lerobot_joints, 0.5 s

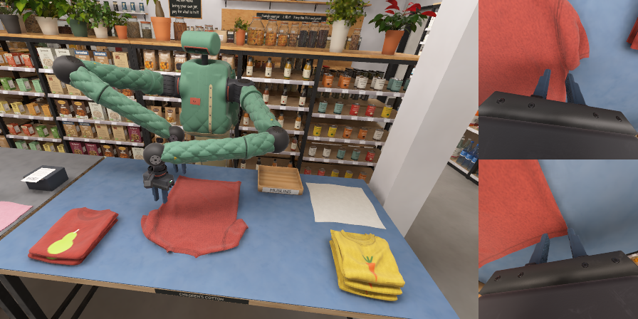R joints 110 28 -128 131 -93 55 -70, 520 -46 59, -3 3 -100, -22 -98 -2, 36. L joints 80 24 -86 93 81 -89 56, 799 -35 98, 0 -3 -100, -23 -97 3, 30. Torso joints 650. Base. Camera 1506 323 711, -87 -5 -49, -9 100 5
{"right_j1.pos": 110.0, "right_j2.pos": 28.0, "right_j3.pos": -128.1, "right_j4.pos": 130.9, "right_j5.pos": -93.4, "right_j6.pos": 55.5, "right_j7.pos": -69.6, "right_grip.pos": 33, "left_j1.pos": 80.1, "left_j2.pos": 23.6, "left_j3.pos": -85.8, "left_j4.pos": 92.8, "left_j5.pos": 81.1, "left_j6.pos": -88.6, "left_j7.pos": 55.7, "left_grip.pos": 27, "t1.pos": 649.6, "forward.pos": 0.0, "left.pos": 0.0, "turn_left.pos": 0.0}

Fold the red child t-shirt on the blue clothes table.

{"right_j1.pos": 109.6, "right_j2.pos": 26.4, "right_j3.pos": -128.9, "right_j4.pos": 130.6, "right_j5.pos": -96.3, "right_j6.pos": 56.2, "right_j7.pos": -78.1, "right_grip.pos": 33, "left_j1.pos": 79.3, "left_j2.pos": 15.4, "left_j3.pos": -85.9, "left_j4.pos": 83.1, "left_j5.pos": 79.2, "left_j6.pos": -89.4, "left_j7.pos": 65.8, "left_grip.pos": 27, "t1.pos": 649.7, "forward.pos": 0.0, "left.pos": 0.0, "turn_left.pos": 0.0}
